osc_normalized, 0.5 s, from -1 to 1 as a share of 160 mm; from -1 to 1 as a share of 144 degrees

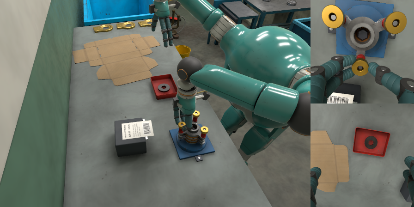R 400 -259 272, 0 0 -100, 0 100 0, 126, tips 0 -75 146, 12 74 147, -12 74 147. L 488 109 120, 1 0 -100, 15 99 1, 18, tips 0 17 144, 12 -18 147, -12 -19 146. Base. Camera 778 530 715, -29 -66 -70, -91 42 -1

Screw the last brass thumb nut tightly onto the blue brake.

[0.000, 0.000, 0.000, 0.000, 0.000, 0.000, -1.00, 0.000, 0.000, 0.000, 0.000, 0.000, 0.000, 0.000, 0.000, 0.000, 0.011, -0.011, 0.002, 0.004, 0.002, -0.408, 0.97, 0.000, 0.005, 0.008, 0.000, 0.000, 0.005, 0.000, 0.001, 0.004, 0.000, 0.000, 0.000]
